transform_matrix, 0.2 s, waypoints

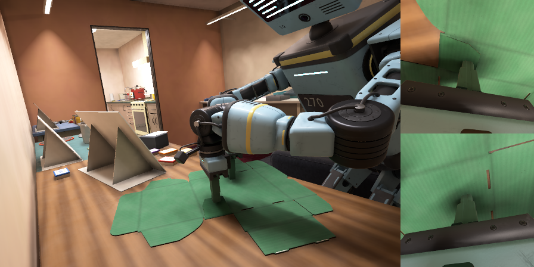R 477 18 15, 0 0 -100, 0 -100 0, 0. L 570 157 23, 0 0 -100, 1 -100 0, 0. Base. Camera 695 712 321, -18 -96 -21, -97 20 -11
right matrix: 1.000 -0.001 0.002 0.477 -0.001 -1.000 0.001 0.018 0.002 -0.001 -1.000 0.015; gripper: 0.000
left matrix: 1.000 0.009 -0.002 0.570 0.009 -1.000 0.002 0.157 -0.002 -0.002 -1.000 0.023; gripper: 0.000
base: 0.000 0.000 0.000

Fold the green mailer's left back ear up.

right matrix: 1.000 0.000 -0.002 0.477 0.000 -1.000 0.002 0.019 -0.002 -0.002 -1.000 0.007
left matrix: 1.000 0.009 -0.004 0.571 0.009 -1.000 0.004 0.166 -0.004 -0.004 -1.000 0.038
